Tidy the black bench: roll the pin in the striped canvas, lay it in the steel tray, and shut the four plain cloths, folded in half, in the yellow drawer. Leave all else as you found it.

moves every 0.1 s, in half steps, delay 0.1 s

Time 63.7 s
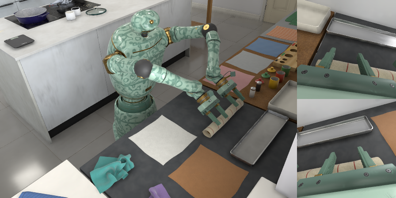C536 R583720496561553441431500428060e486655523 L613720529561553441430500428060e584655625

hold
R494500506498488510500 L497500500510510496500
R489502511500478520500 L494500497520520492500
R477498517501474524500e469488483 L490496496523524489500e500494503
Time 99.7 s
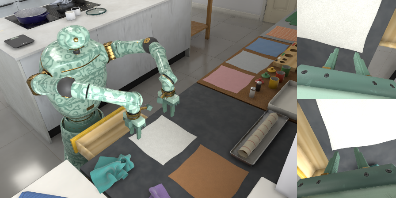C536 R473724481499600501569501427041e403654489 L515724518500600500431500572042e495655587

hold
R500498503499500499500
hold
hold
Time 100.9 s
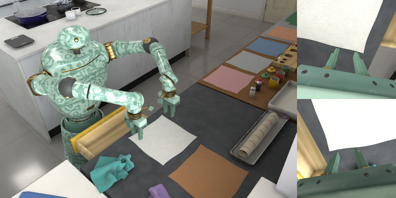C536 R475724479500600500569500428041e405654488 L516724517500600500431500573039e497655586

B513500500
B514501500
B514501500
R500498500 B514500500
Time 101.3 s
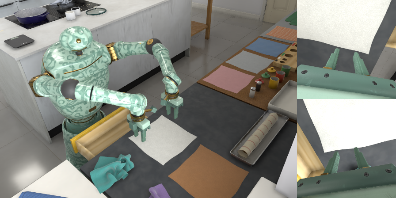C536 R479724476500600500569500428041e409654485 L520724513500600500431500573039e500655582

B513500500
B512500500
B510500500
B508500500
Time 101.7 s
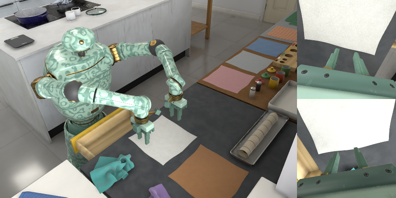C536 R484724471500600500569500427041e413654481 L524724509500600500431500573039e505655578

B505500500
hold
hold
R499506501 L496506499
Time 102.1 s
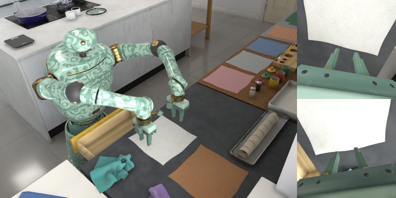C536 R485724470500600500569500428041e414654479 L526724508500600500431500573039e506655577

R500516500 L496516496
R500526497e502528487 L493526493
R500532497e499530487 L492530491
R499532496 L492532491
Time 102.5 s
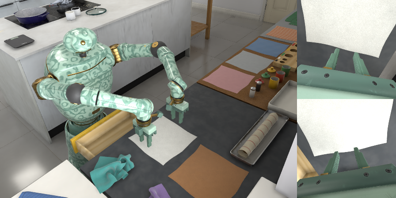C536 R485727470500600500569500428041e415657478 L525727507500600500431500573039e506657576

R500530497 L494530494
R500524500 L496522499
R499518501 L497516500
R499512501 L499512501
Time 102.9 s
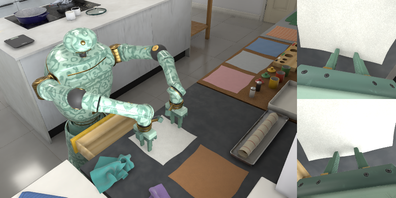C536 R486734469500600500569500427041e415661477 L524734506500600500431500573039e506661574

R499510501 L499512501
R499508501 L500510500
R499506501 L500506500
R500506500500500500497
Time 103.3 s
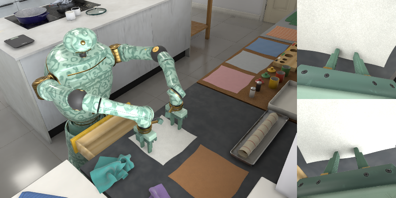C536 R485736469500600500569500427041e415663477 L523736505500600500431500573039e506662574

R500506500500500500508
hold
hold
hold
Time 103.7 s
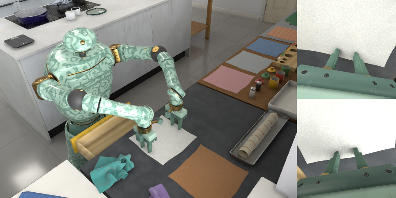C536 R486736469500600500569499427039e415663477 L523737506500600500431500573039e506662574

hold
R499504501501500501492 L500502500500500500492
R499502501501500501490 L500502500500500500490
R499502501500500500495 L500502500500500500495
hold
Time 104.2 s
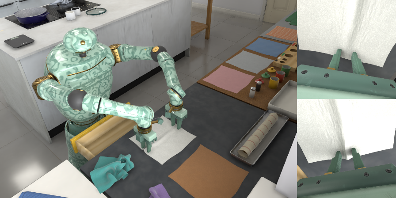C536 R486736469500600500569500427027e415663477 L524737505500600500431500573027e506662574

hold
hold
R500502500500500500493 L500502503500500500493
hold
hold
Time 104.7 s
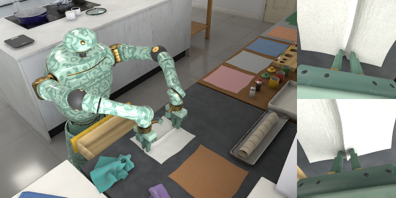C536 R486736469500600500569499427020e415663477 L523737505500600500431500573020e506662574

hold
R499502501501498501496 L500502500500500500496
hold
R499502501500500500500
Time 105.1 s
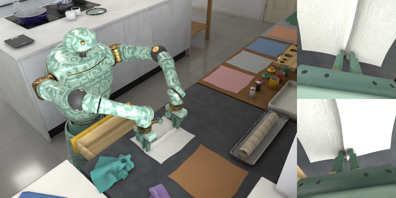C536 R486736469500600500569500428016e415663477 L523737505500600500431500573016e506662574

hold
R500502500500500500495 L499502501500500500495
hold
hold
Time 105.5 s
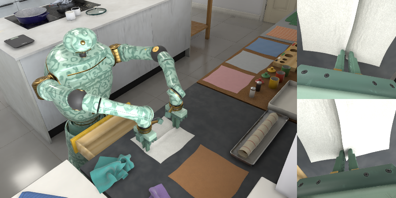C536 R486736469500600500569500428011e415663477 L523737506500600500431500573011e506662574

L501502501
R499502501500500500495 L501502501500500500494
R499502501500500500495 L500502500500500500494
hold
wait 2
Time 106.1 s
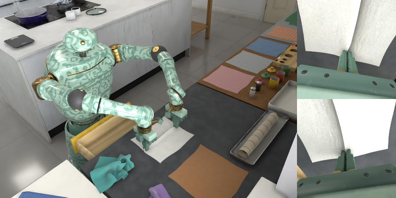C536 R486736469500600500569500428003e415663477 L523737505500600500431500573002e507662574

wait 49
R499494501 L499492501
R499482501 L499482501
R499466501 L500466503
R497452503 L499452501
R499444501 L499444501
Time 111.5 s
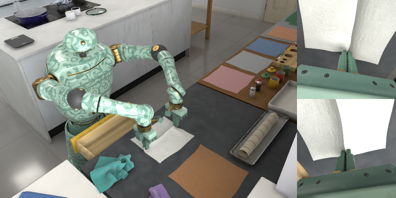C536 R485733469500600500569500428003e415661477 L523733506500600500431500573002e506660575

R497440500 L497440503
R497442503 L497440503
R496444504 L497442503
R493446504 L493446504
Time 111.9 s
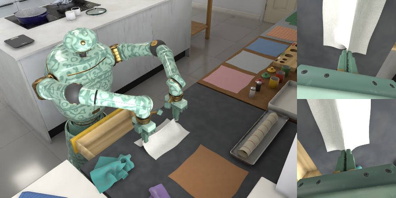C536 R485721469500600500569500428003e413654478 L523721506500600500431501573002e505654576

R490446504 L490448504
R486448506 L486448506
R483450508 L482450507
R479458510 L479458510
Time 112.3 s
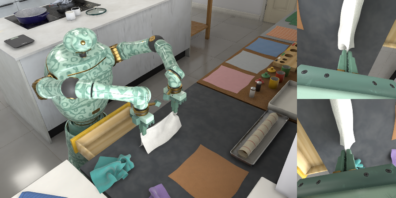C536 R483710470500600500569500428003e411648479 L521710507500600500431501573002e503648577

R476470510 L474470511
R467486512 L467486512
R459496515 L459496515500498500500
R448498518500498500500 L446498519
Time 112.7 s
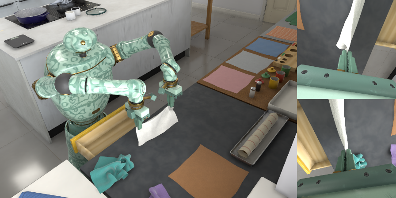C536 R478703472500600500569500428003e405642477 L516703509500600500431501573002e503643581

R436498521e442468478 L435496525501498501500
R426498525500498500500 L423498528501498501500
R422498526501498501500 L419500529e496476524
R419498526501496501500 L416500529500498500500e494478520
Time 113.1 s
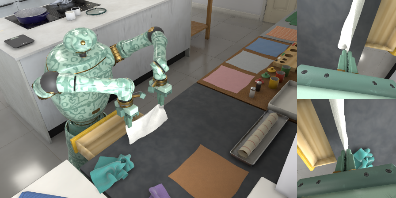C536 R465703476501600499570499428003e393635472 L503703513500600500430500571002e503639586

R419498526e431490475 L416498529
R422500526e432502471 L419498529500498503500
R426500525500498500500e441504477 L423498528500498503500
R436498521e445508478 L433498523500498500500
